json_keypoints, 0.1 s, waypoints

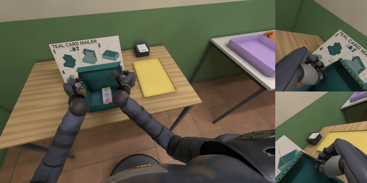R 591 -51 960, 87 31 -38, 33 -94 0, 0, tips 16 38 124, 21 53 126, 4 51 125, -12 55 121, -27 49 110. L 596 183 960, 86 -34 -38, -37 -93 0, 0, tips 16 -40 124, 20 -54 126, 4 -53 124, -12 -53 121, -27 -50 110. Base. Head -15 54. Camera 121 -18 1413, 57 -15 -81, -25 -97 0
{"right": {"points": [486.7, -87.5, 1005.5, 588.0, -41.2, 959.8, 594.7, -60.0, 959.9], "thumb": [15.9, 38.3, 123.9], "index": [21.2, 52.7, 125.8], "middle": [4.3, 51.3, 124.7], "ring": [-12.1, 55.3, 121.3], "little": [-27.2, 49.1, 109.6]}, "left": {"points": [492.1, 223.9, 1005.3, 591.9, 174.1, 960.0, 599.2, 192.7, 960.0], "thumb": [15.8, -39.9, 124.2], "index": [19.9, -54.5, 126.3], "middle": [3.8, -53.0, 124.3], "ring": [-11.9, -53.3, 121.0], "little": [-27.3, -49.7, 109.6]}, "base": [0.0, 0.0, 0.000], "head": [-0.254, 0.936]}

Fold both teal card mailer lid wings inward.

{"right": {"points": [487.5, -85.5, 1005.8, 588.5, -38.2, 960.4, 595.3, -57.0, 960.4], "thumb": [15.9, 47.8, 120.4], "index": [20.2, 45.2, 122.8], "middle": [4.3, 49.6, 124.0], "ring": [-12.1, 54.8, 121.3], "little": [-27.1, 49.0, 109.7]}, "left": {"points": [492.4, 222.1, 1005.1, 592.2, 171.7, 960.3, 599.6, 190.3, 960.3], "thumb": [15.8, -48.9, 120.7], "index": [19.9, -45.5, 122.8], "middle": [4.1, -50.5, 123.7], "ring": [-12.7, -54.0, 121.4], "little": [-27.1, -50.5, 109.6]}, "base": [-0.8, 0.0, -0.001], "head": [-0.251, 0.930]}
